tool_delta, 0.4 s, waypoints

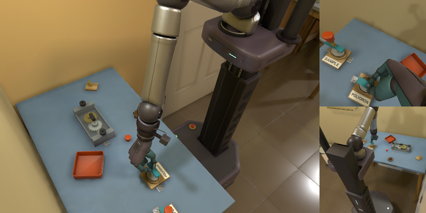R 16 819 436, 42 91 -2, -74 33 -58, 0, tips 15 34 124, 17 53 124, 7 45 63, -10 43 56, -22 42 51. Base. Camera 899, 5 74 67, 100 -6 0

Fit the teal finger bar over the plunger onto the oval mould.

R500500501500500500519t501486500i499517501m500499505r500499502l500498504 B500500500
